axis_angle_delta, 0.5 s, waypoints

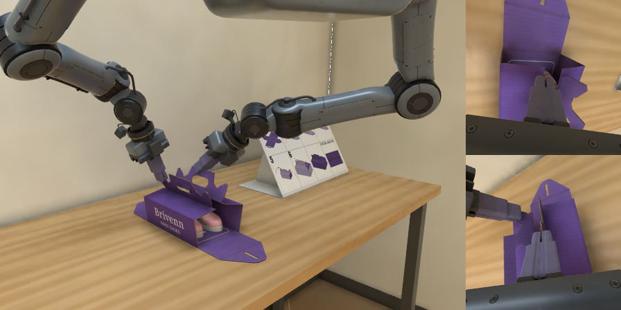R 442 -15 153, 62 43 -66, 24 -90 -36, 1. L 505 73 126, 10 -37 -92, 23 -89 38, 1. Base. Camera -553 415 450, 86 -46 -24, -47 -88 0

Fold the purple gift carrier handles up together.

right position: -0.7 2.5 3.1; rotation: -0.96 -0.27 0.02 20.1; gripper: 4.1
left position: 0.2 -0.7 0.6; rotation: 0.95 0.29 0.05 12.3; gripper: 0.0
